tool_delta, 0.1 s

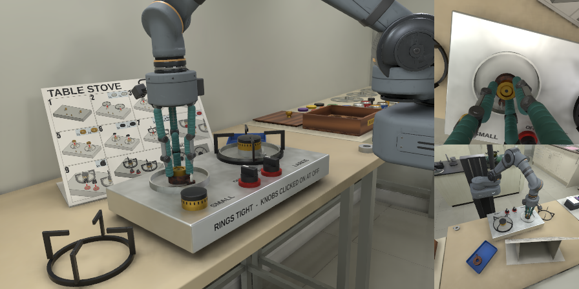R -94 252 736, 0 100 -1, -21 1 98, 32. Camera 356, -1 27 96, 100 5 0

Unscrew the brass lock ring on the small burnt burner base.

R500500500500500478468
